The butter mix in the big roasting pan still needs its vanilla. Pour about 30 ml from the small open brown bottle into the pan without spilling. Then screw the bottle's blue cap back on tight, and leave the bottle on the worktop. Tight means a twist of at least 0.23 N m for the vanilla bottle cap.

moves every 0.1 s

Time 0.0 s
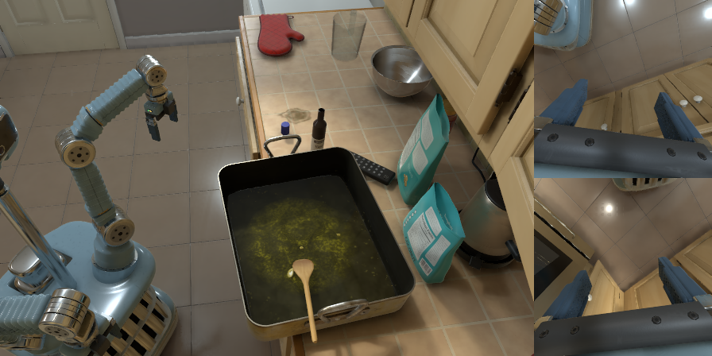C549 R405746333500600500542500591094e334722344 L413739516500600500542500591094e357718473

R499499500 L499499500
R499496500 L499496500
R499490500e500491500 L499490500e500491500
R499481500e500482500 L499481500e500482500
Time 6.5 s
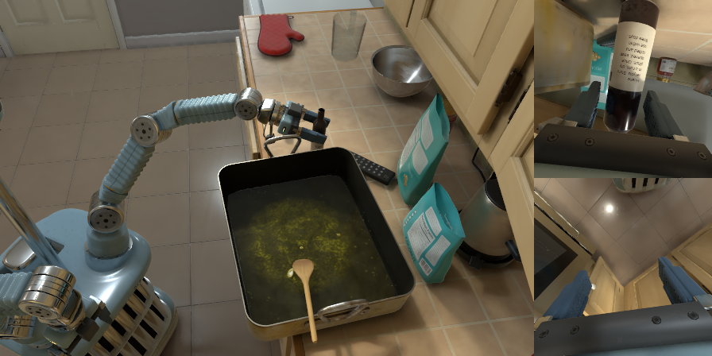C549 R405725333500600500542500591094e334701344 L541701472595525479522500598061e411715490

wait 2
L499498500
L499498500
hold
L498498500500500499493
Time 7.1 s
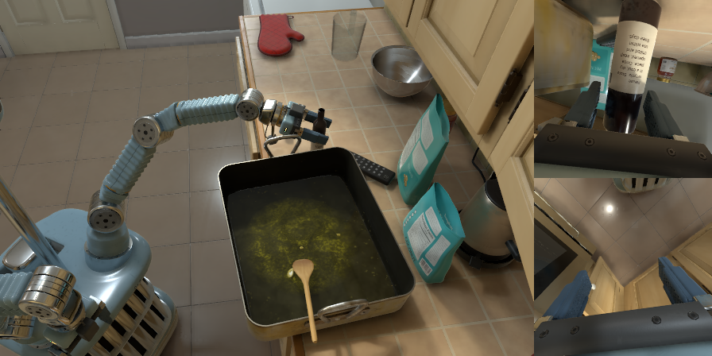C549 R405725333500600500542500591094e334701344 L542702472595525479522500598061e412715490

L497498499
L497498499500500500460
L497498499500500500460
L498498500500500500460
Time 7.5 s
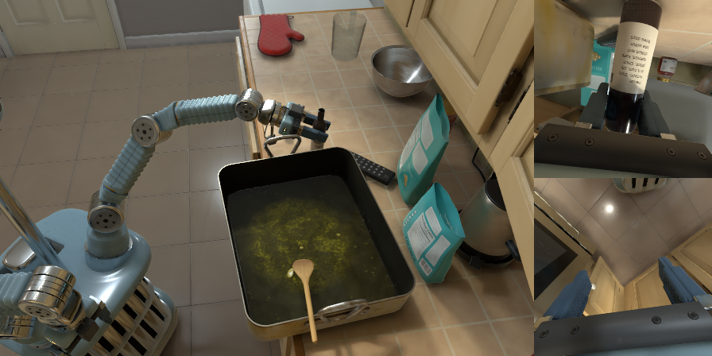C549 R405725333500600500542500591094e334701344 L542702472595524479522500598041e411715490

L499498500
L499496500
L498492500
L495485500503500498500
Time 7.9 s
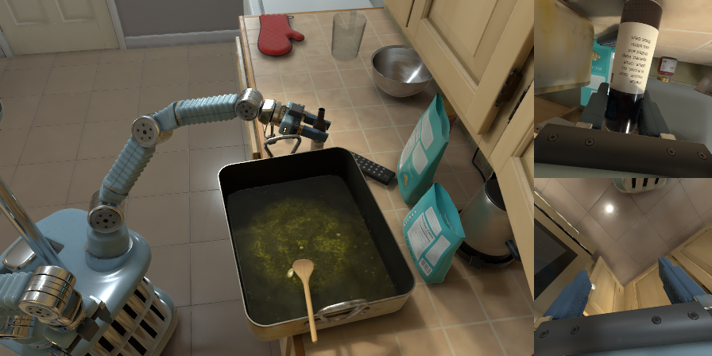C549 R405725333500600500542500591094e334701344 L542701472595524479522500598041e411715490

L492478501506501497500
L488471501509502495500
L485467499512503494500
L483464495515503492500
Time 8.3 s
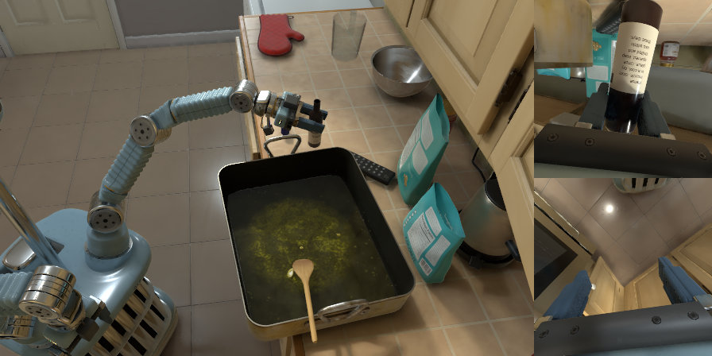C549 R405725333500600500542500591094e334701344 L538691472595521479524487596041e410714489

L483464491517503491500
L484465487517503491500
L484467483517503491500
L485468478517502491500
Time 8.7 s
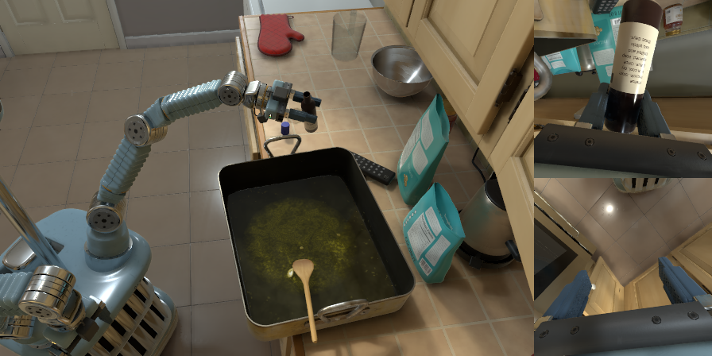C549 R405725333500600500542500591094e334701344 L532678467597515479525462589041e407711486

L485469473517502490500
L487472469518501491500
L488475465518501492500
L489479461518500493500
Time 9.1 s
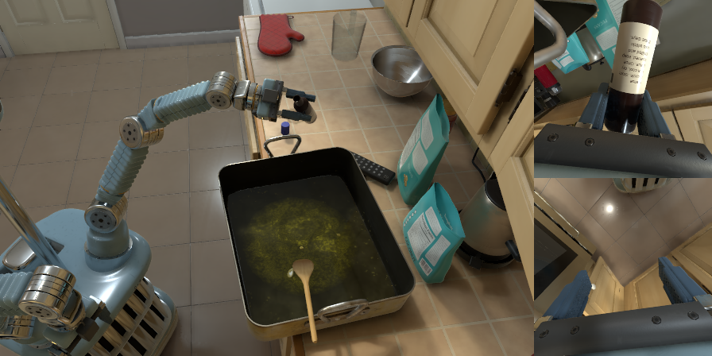C549 R405725333500600500542500591094e334701344 L527667456598508481520438576041e406709481

L489484458519500493500
L490490457519499494500
L492497456519499497500
L494506456519498500500
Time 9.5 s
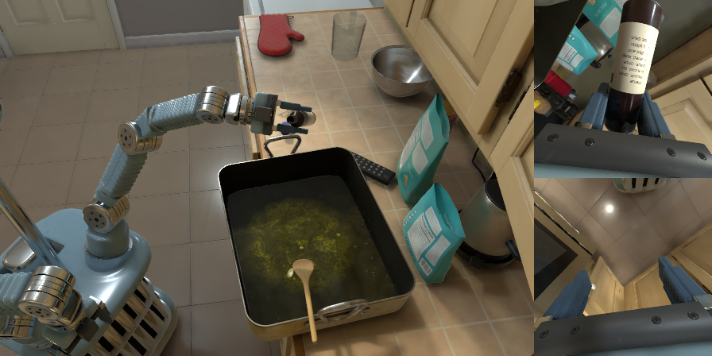C549 R405725333500600500542500591094e334701344 L524664439598506483515419557041e407708473

L496515458519497502500
L497525464518497505500
L498533471517496508500
L499537478515496510500
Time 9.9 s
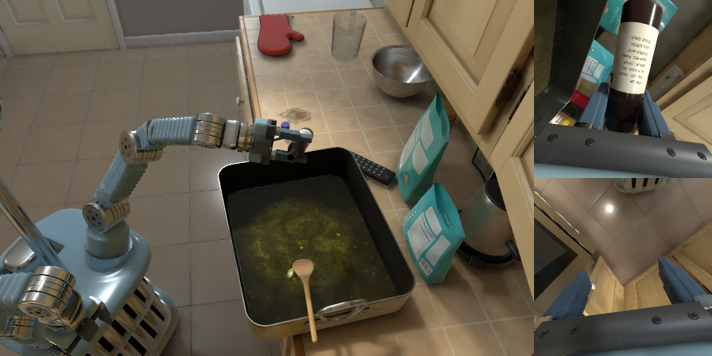C549 R405725333500600500542500591094e334701344 L523673424598516491519409536041e409709465

L500537484512496510500
L500531491509497509500
L499522495506498507500
L499513498504499504500
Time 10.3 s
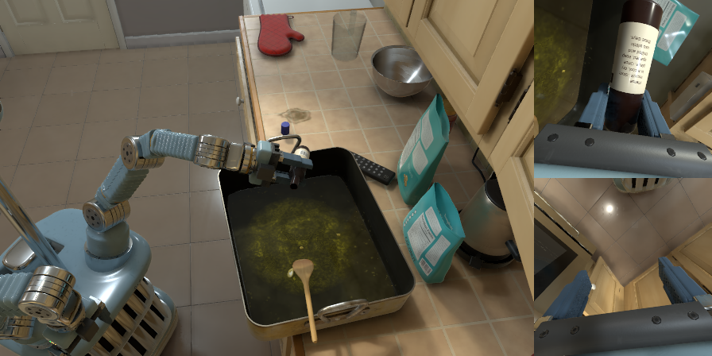C549 R405725333500600500542500591094e334701344 L523687419596529498529407524041e411710460

hold
hold
hold
hold
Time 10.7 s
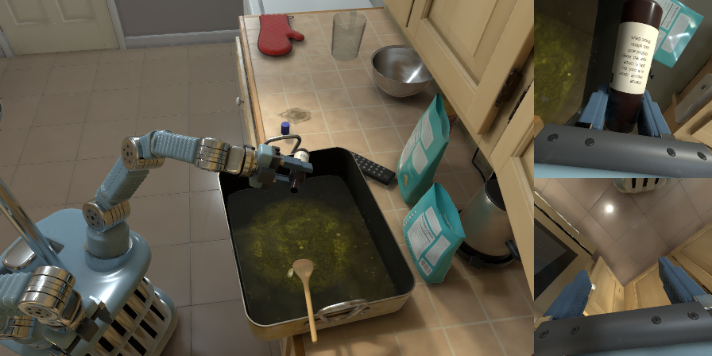C549 R405725333500600500542500591094e334701344 L523688418595530499530407523041e411710460

L499498501514504500500e505504499
L499498501526508500500
L499499501529509500500
L499498500523507499500
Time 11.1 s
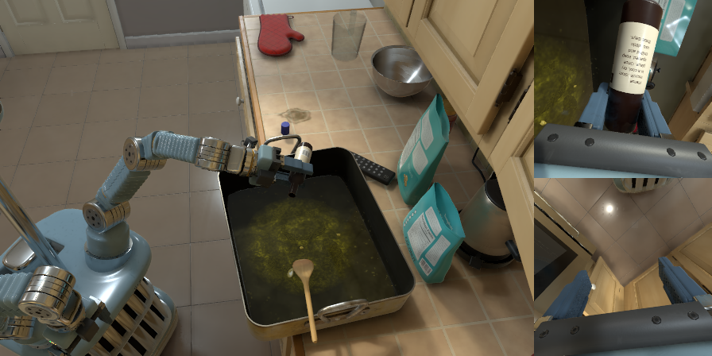C549 R405725333500600500542500591094e334701344 L523688419595531499531405495041e412711460

L499498500513504499500
hold
hold
L498498500500500500500
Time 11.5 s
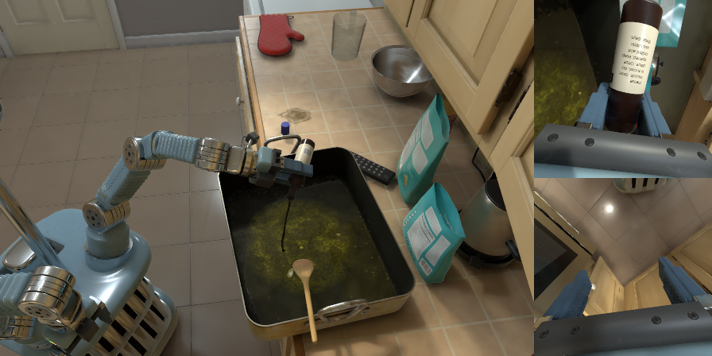C549 R405725333500600500542500591094e334701344 L523688419595531499530406483041e412711460

hold
hold
hold
hold
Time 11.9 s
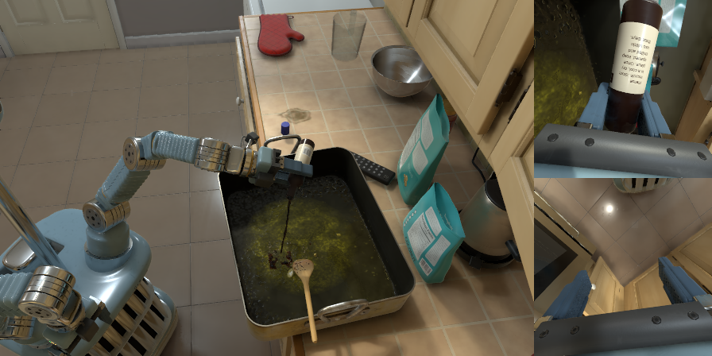C549 R405725333500600500542500591094e334701344 L523688419595531499530406483040e412711460

hold
hold
hold
hold
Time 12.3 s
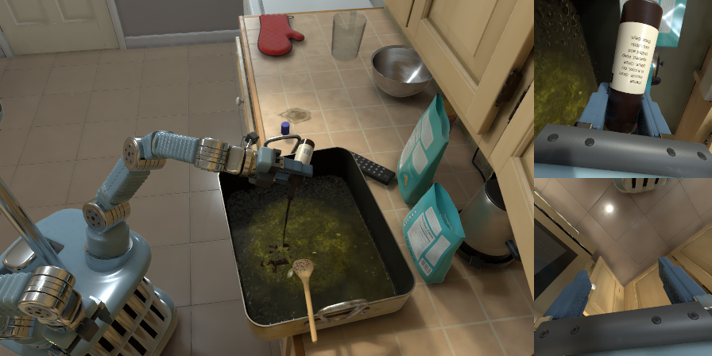C549 R405725333500600500542500591094e334701344 L523688418595531499530406483040e412711460

hold
hold
hold
hold
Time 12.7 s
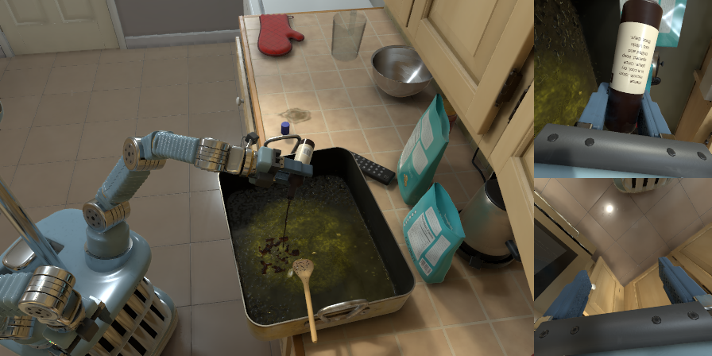C549 R405725333500600500542500591094e334701344 L523688418595531499530406483040e412711460

hold
hold
hold
hold
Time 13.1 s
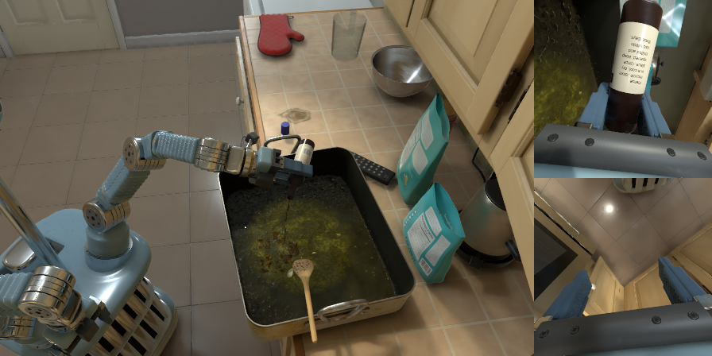C549 R405725333500600500542500591094e334701344 L523688418595531499530406483040e412711460

L499498501487496500500
L499498501474492500500
R500498502500499498500 L499498500467489500500
R502497505501498496496 L498498500468490501500
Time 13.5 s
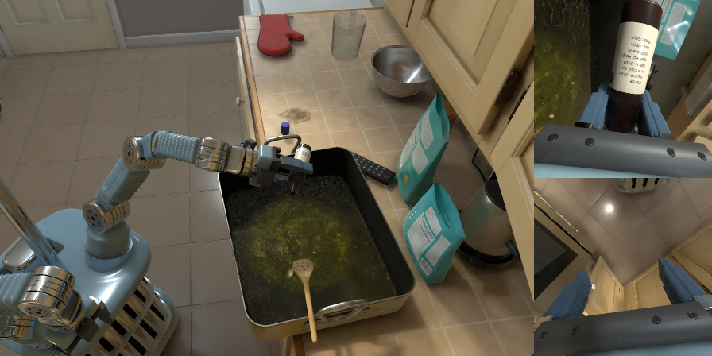C549 R405725333501600500541500591094e333701344 L523688419595530499530406513040e412710460

R504495509502496492500 L496496500478494501500
R506493513502494489497 L494493501489499501500
R507491517502491486500 L488490499492502502500
R509491520503490484500 L483487499491503503500
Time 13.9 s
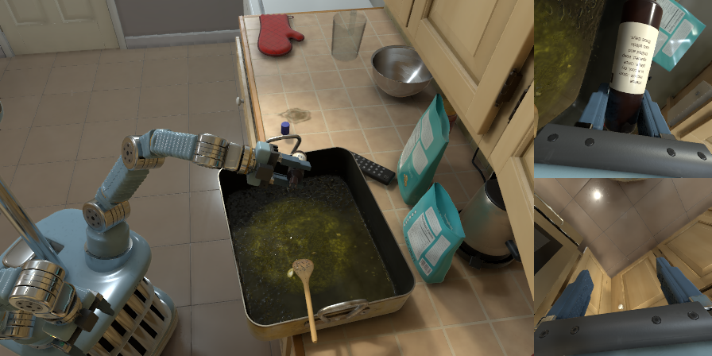C549 R408723338514599503533492594088e328701344 L521687418595532496531412535040e411710461

R510490521503490483500 L477482497487505505500
R510490521503491483496 L473480496485506506500
R510490521503490483500 L468478496483506507500
R509490521504490483500 L465478494483507507500
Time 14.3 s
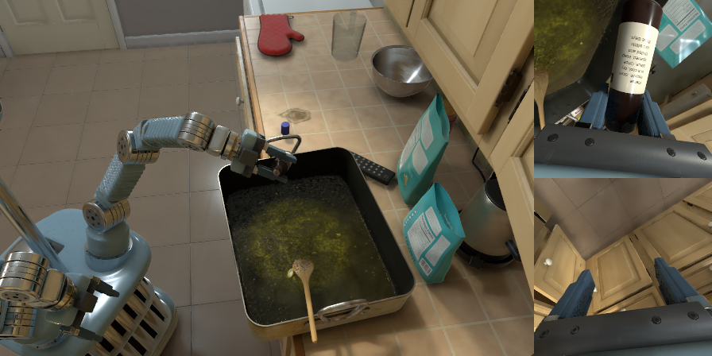C549 R412720347536593511517482597084e319700345 L511680417591537482541423550040e407707464

R509489521504490484500 L462478493483507507500
R509489521504490483496 L461480492483508508500
R509489521503490483500 L459482492484508509500
R508489521503490483500 L456485491484508509500
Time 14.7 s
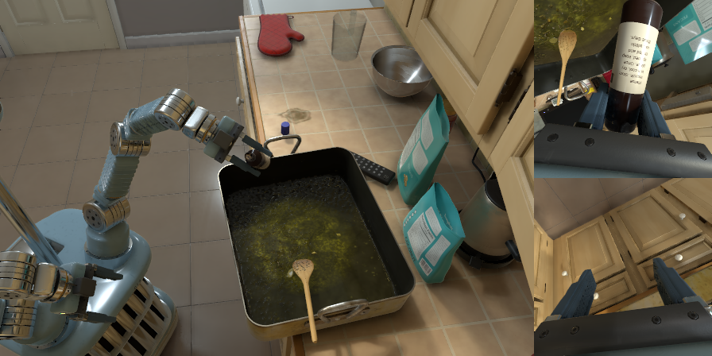C549 R416716355553582522498476597080e312701345 L496672413584540464554442561040e401704469

R508488521503490483500 L454489489484508508500
R508488522504490483496 L452492488484509508500
R508488522504490483500 L450498488484510509500
R508488522504490483500 L449503487485510509500
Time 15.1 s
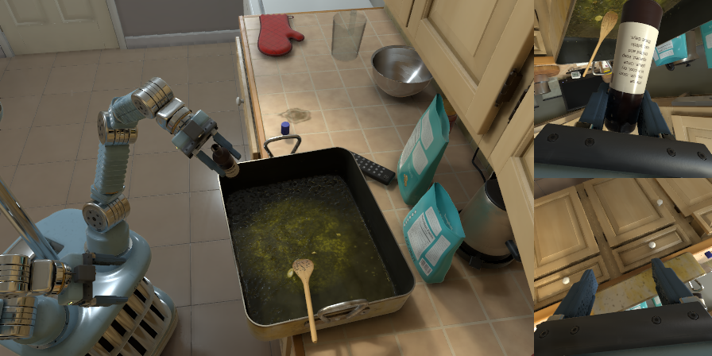C549 R420712364567566534479474594076e306702345 L477669408574539445567464565040e389701478

R508488522503490483500 L448510486485511508500
R507488522503490483496 L448515485485511508500
R507488522503490483500 L451521487485511508500
R506488521504490483500 L453524488487511507500
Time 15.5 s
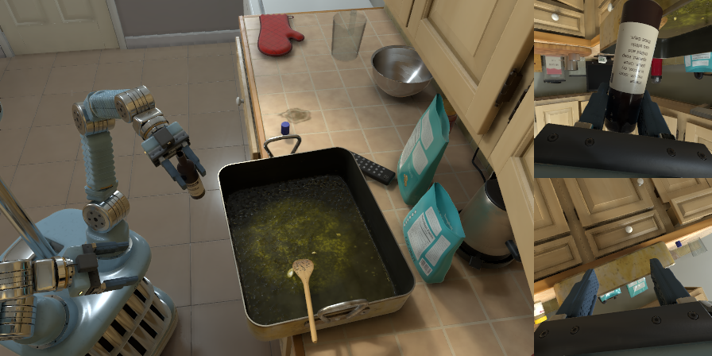C549 R423708373575548546460477589072e303703344 L456675402561532427579485559040e370700488

R506487521504490484500 L461524491489509506500
R506487521503490484496 L469520492491507505500
R506487522503490483500 L479515495494505503500
R505488522503490483500 L486509497496504502500
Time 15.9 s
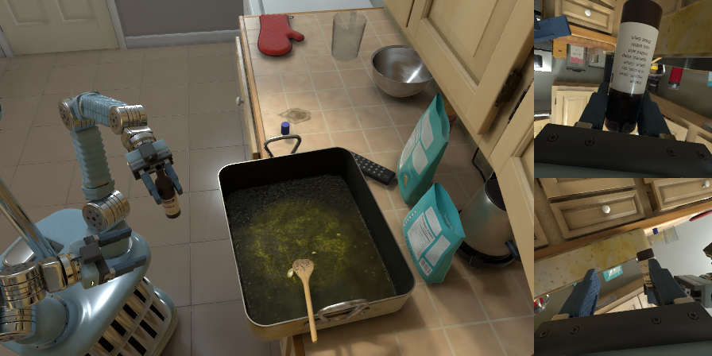C549 R426703381576528559443484581068e303703342 L444684399551526418585498552040e359702495

R505488522504490483500 L493504499
R505488521504491483500
R504489519503492485500
R503489516502492487497
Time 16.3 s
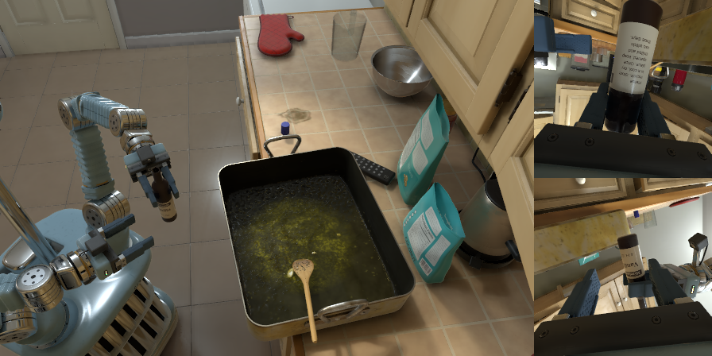C549 R428699389572508569431494572068e307703341 L442685398549525416586500550040e358703496

R501492512502494490500
R501494508501496493500
hold
hold
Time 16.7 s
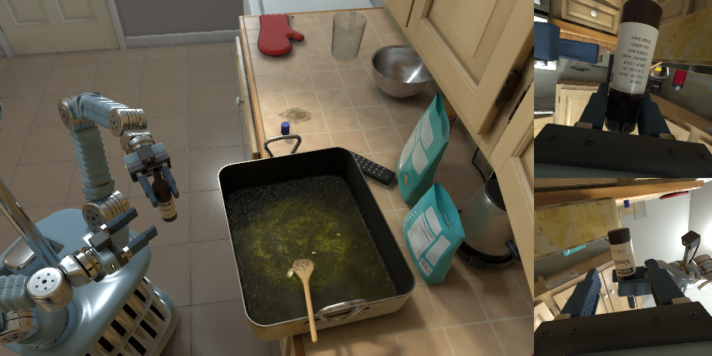C549 R429697393568500574426500568065e310702341 L442685398549525416586500550040e358703496

hold
hold
hold
hold
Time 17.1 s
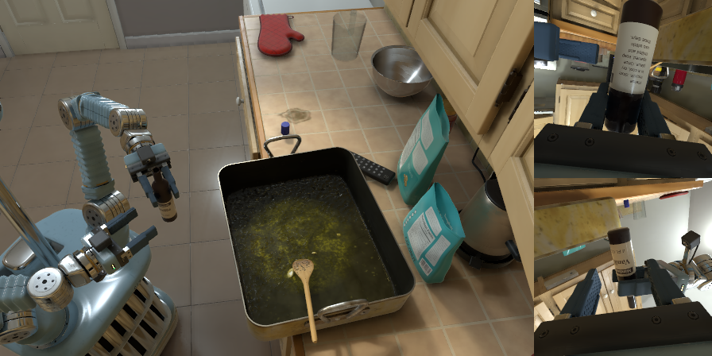C549 R429697393568500574426500568065e310702341 L442685398549525416586500550040e358703496

hold
R498498501
R497497501
hold
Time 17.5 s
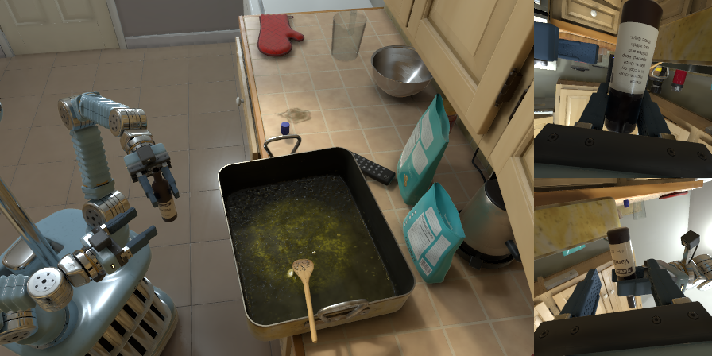C549 R429697393568500574426500568065e310702341 L442685398549525416586500550040e358703496

hold
hold
hold
R499499501
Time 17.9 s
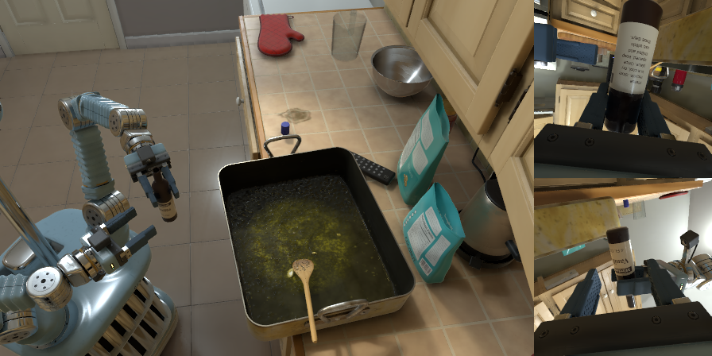C549 R428697393568500574426500568065e309702341 L442685398549525416586500550040e358703496

R500499502500500499496
R504499505
R509499510501500500497
R515499516
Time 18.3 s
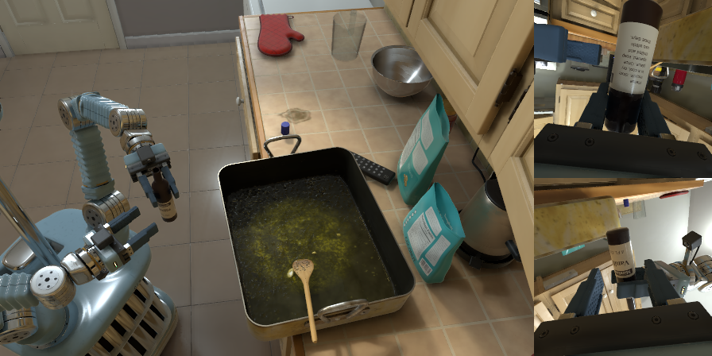C549 R430697395568500574426500568058e311702342 L442685398549525416586500550040e358703496

R519499521
R522499524
R521499524
R518499520
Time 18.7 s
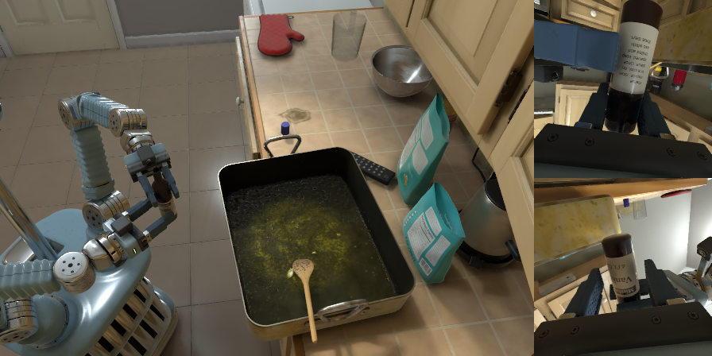C549 R439697404568500574426500568058e321700346 L442686398549525416586500551040e358703496

R513499516500500499497
R508498511
R504498506
R501498502
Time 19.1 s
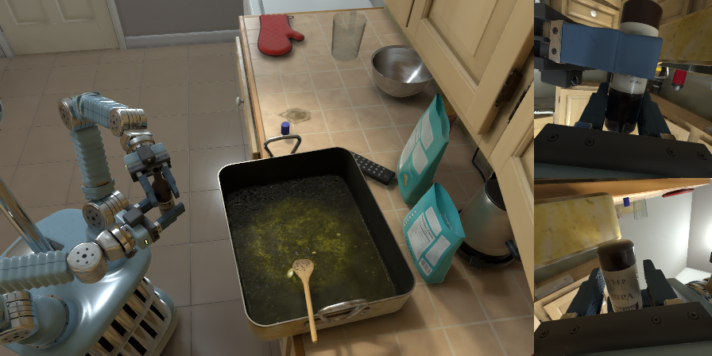C549 R443697409567499574426500567055e325699349 L442685398549525416586500550040e358703496

hold
hold
R499498500500500500460
R499498500500500500460
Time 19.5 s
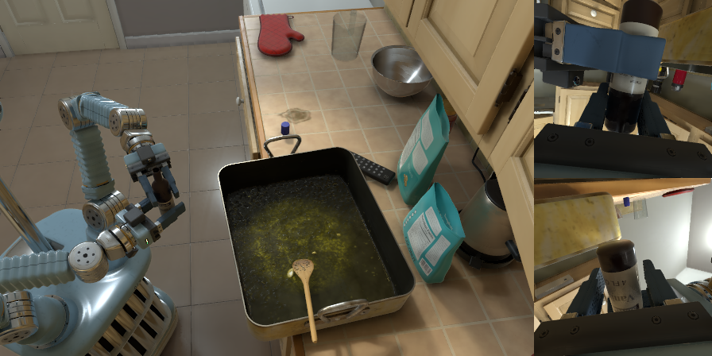C549 R444697409567499574426500567048e326699349 L442685398549525416586500550040e358703496

R499499500500500500460
R499499500500500500490
R499499500500500500490
R499498500500500500490
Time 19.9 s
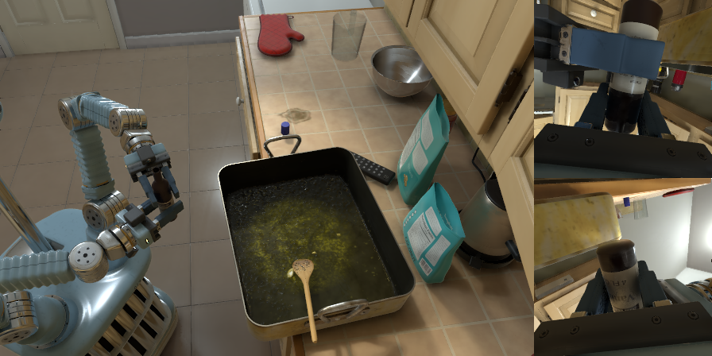C549 R444697409568499574426500568040e326699349 L442686398549525416586500551040e358703496

hold
hold
hold
hold
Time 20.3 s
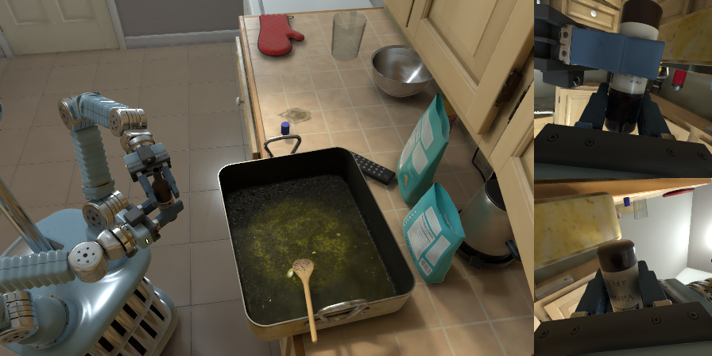C549 R444697409568499574426500568040e326699349 L442685398549525416586500551040e358703496

hold
hold
hold
hold
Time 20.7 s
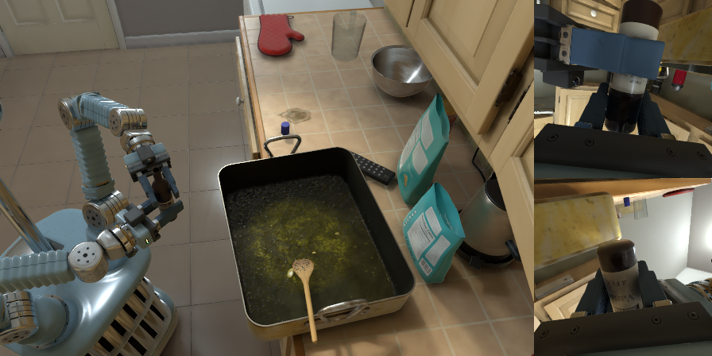C549 R444697409568499574426500568040e326699349 L442685398549525416586500551040e358703496

hold
R499498499
hold
hold
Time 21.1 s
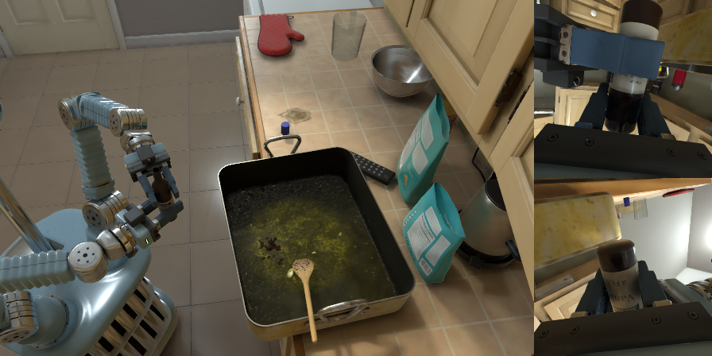C549 R444697409568499574426500568040e326699349 L442685398549525416586500551040e358703496

hold
hold
hold
L498499501500500500516
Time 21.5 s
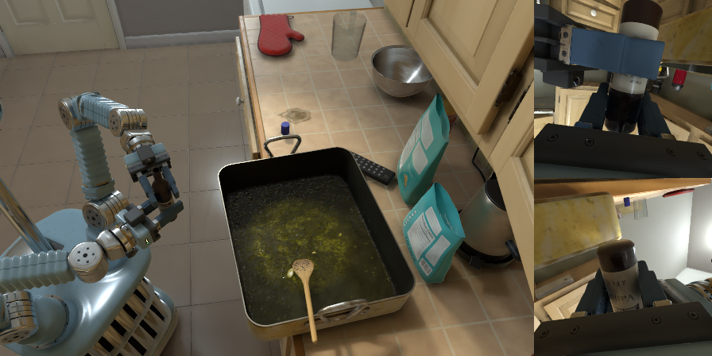C549 R444697409568500574426500568040e326699349 L442685398549525416586500551040e358703496

hold
hold
hold
hold
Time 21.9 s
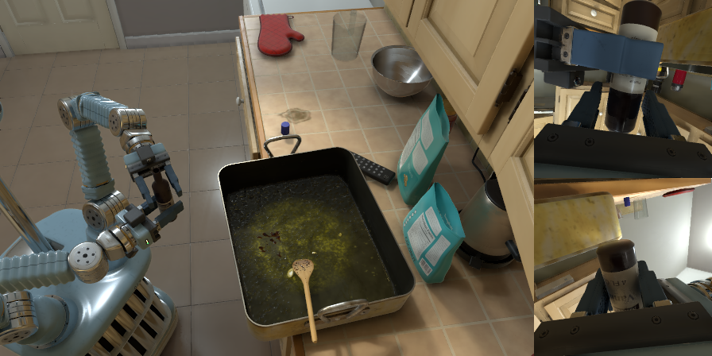C549 R444697409568499574426500568040e326699349 L442685398549525416586500551056e358703496

L496497504
L493495510e490501502
L487493521
L482490530499499500500
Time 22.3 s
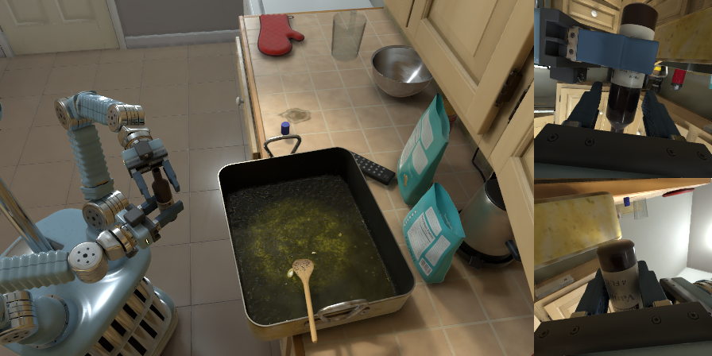C549 R444697409567499574426500567040e326699349 L440684402549525416586500551056e354703497

L482490534498498502500
L486492533496496505500
L494496530493493509500
L499498527490491511500
